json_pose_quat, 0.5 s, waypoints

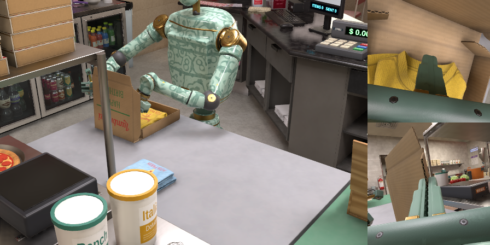R 618 -147 1058, 49 76 43, 83 -56 5, 2. L 544 13 908, 42 -29 -86, 11 -92 37, 0. Base. Camera 1730 1556 1810, -64 -64 -43, -70 71 -1
{"right": {"position": [0.618, -0.147, 1.058], "rotation": [0.384, -0.462, -0.268, -0.753], "gripper": 0.002}, "left": {"position": [0.544, 0.013, 0.908], "rotation": [0.172, 0.960, 0.092, 0.202], "gripper": 0.000}, "base": [0.000, 0.000, 0.000]}

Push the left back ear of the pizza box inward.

{"right": {"position": [0.618, -0.147, 1.059], "rotation": [0.386, -0.462, -0.270, -0.751]}, "left": {"position": [0.548, 0.000, 0.882], "rotation": [0.129, 0.962, 0.065, 0.233]}}
